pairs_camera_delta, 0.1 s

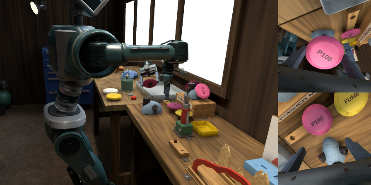R 153 11 1228, -5 96 28, -5 28 -96, 101. L 67 -61 1348, 7 82 -57, 94 -24 -23, 89. Base. Camera 466, 4 -96 -29

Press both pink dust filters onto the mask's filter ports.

R: position x=+46 y=+12 z=+12 rotation rx=+0.0 ry=+4.0 rz=+0.7 | L: position x=+0 y=+0 z=+0 grip=-10 | base forward=+0 left=+0 turn_left=+0.0
